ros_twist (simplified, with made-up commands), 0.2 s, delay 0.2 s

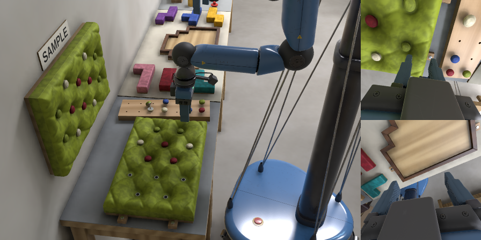R 506 -259 219, 0 0 -100, 0 -100 0, 94. L 350 292 85, 0 1 -100, 26 -97 0, 36. Base. Camera -65 1231 886, 33 -71 -63, -92 -40 -3

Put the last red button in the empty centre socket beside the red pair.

right_twist: {linear: {x: 0.000, y: 0.000, z: 0.000}, angular: {x: 0.00, y: 0.00, z: 0.00}}
right_gripper: {position: 0.094}
left_twist: {linear: {x: -0.039, y: -0.174, z: -0.021}, angular: {x: 0.00, y: 0.00, z: 0.00}}
left_gripper: {position: 0.036}
cmd_vel: {linear: {x: 0.000, y: 0.000}, angular: {z: 0.00}}
